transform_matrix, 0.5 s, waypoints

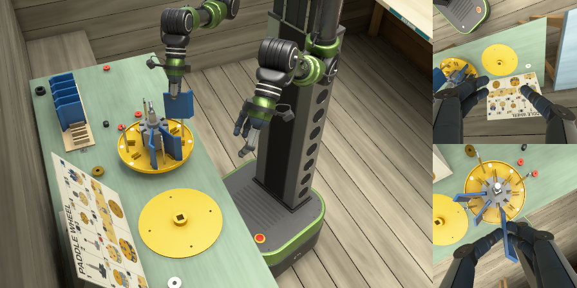R 386 -76 280, -1 -16 -99, -64 -76 13, 1, tips 0 -9 144, 12 9 146, -12 9 146. L 446 300 391, 26 -23 -94, 64 77 0, 52, tips 0 35 145, 12 -34 146, -12 -34 147. Base. Camera 1028 899 1230, -45 -54 -71, -76 64 -1
right matrix: 0.769 -0.639 -0.014 0.386 -0.632 -0.757 -0.164 -0.076 0.095 0.135 -0.986 0.280; gripper: 0.001; thumb: 0.000 -0.009 0.144; index: 0.012 0.009 0.146; middle: -0.012 0.009 0.146
left matrix: -0.718 0.644 0.264 0.446 0.603 0.765 -0.226 0.300 -0.347 -0.003 -0.938 0.391; gripper: 0.052; thumb: 0.000 0.035 0.145; index: 0.012 -0.034 0.146; middle: -0.012 -0.034 0.147
base: 0.000 0.000 0.000

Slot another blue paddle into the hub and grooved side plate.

right matrix: 0.758 -0.652 0.003 0.394 -0.643 -0.749 -0.157 -0.079 0.105 0.117 -0.988 0.240; gripper: 0.000; thumb: 0.000 0.008 0.136; index: 0.012 -0.008 0.137; middle: -0.012 -0.010 0.136
left matrix: -0.718 0.644 0.265 0.445 0.603 0.765 -0.225 0.300 -0.348 -0.002 -0.937 0.391; thumb: 0.000 0.035 0.146; index: 0.012 -0.035 0.146
